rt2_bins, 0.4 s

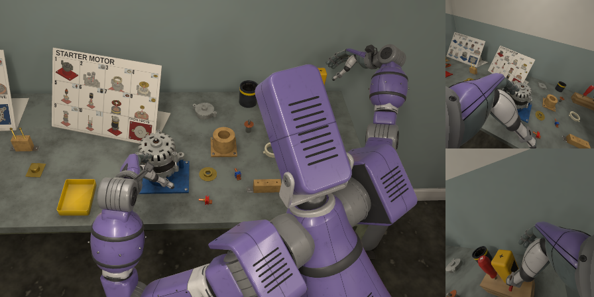R 537 -596 226, 41 58 -71, 82 -57 0, 73, tips 15 3 125, 21 91 126, 4 91 125, -12 91 122. L 442 201 300, 0 -71 -70, -100 0 0, 96, tips 15 12 123, 21 -106 124, 4 -106 125, -13 -107 122. Base. Camera -216 510 1151, 53 -42 -73, -60 -80 2

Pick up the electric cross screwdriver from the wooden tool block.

0 142 148 104 128 128 128 60 128 128 128 128 128 128 128 128 128 128 128 128 128 128 128 128 128 128 0 128 128 128 128 128 128 128 128 128 128 128 128 128 128 128
